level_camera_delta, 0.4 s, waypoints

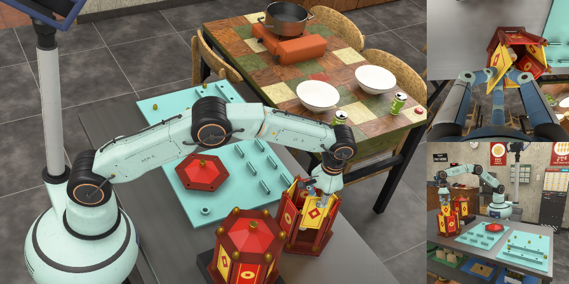R 404 1114 939, 1 100 4, 8 -4 100, 0, tips 0 -10 146, 6 4 146, -5 4 146. Base. Camera 2186, 5 69 72, 100 -8 0

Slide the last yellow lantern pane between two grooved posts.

R500573500500500500506t500515492i483489487m519488486 B500500500
